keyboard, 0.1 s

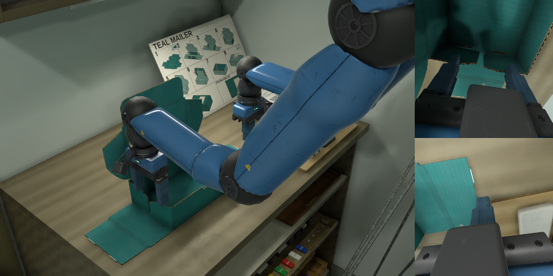R 117 722 1163, 2 100 2, 68 -3 74, 0. L -144 691 863, 2 100 5, 74 1 -68, 76. Base. Camera 774, -1 53 85, 100 1 0

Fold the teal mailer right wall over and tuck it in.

R> f9 s1
